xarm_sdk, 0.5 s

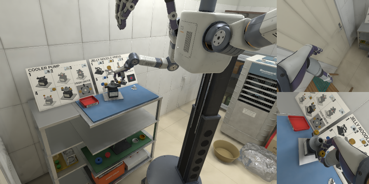R 409 -398 145, 0 -1 -100, 86 -51 0, 18, tips 16 31 123, 23 63 124, 6 65 125, -10 42 56, -22 42 51. L 443 401 646, 0 0 -100, -100 0 0, 96, tips 15 12 123, 21 -106 124, 4 -106 125, -13 -107 122, -28 -104 102. Camera 548 763 676, -22 -86 -47, -97 22 6
right.set_servo_cartesian([409.1, -397.8, 144.9, 179.7, 0.3, 59.4])
right.set_gripper_position(160)
right.move_thumb(15.8, 31.0, 123.4)
right.move_index(23.4, 63.5, 124.4)
right.move_middle(6.2, 64.6, 124.7)
right.move_ring(-10.0, 41.7, 56.2)
right.move_little(-21.7, 41.8, 51.3)
left.set_servo_cartesian([442.9, 400.9, 645.7, 180.0, -0.1, -90.0])
left.set_gripper_position(850)
left.move_thumb(15.0, 12.0, 123.1)
left.move_index(21.1, -105.7, 124.2)
left.move_middle(4.0, -106.2, 125.3)
left.move_ring(-12.5, -106.9, 121.5)
left.move_little(-28.1, -104.4, 102.2)

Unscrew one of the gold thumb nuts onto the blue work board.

right.set_servo_cartesian([374.8, -404.9, 170.4, 179.7, 0.3, 47.1])
right.set_gripper_position(30)
right.move_thumb(15.7, 46.8, 118.1)
right.move_index(22.6, 57.2, 122.5)
right.move_middle(5.9, 56.8, 121.8)
right.move_ring(-10.0, 43.5, 55.4)
right.move_little(-21.0, 41.0, 51.9)
left.set_servo_cartesian([442.2, 400.2, 646.1, 180.0, 0.0, -90.0])
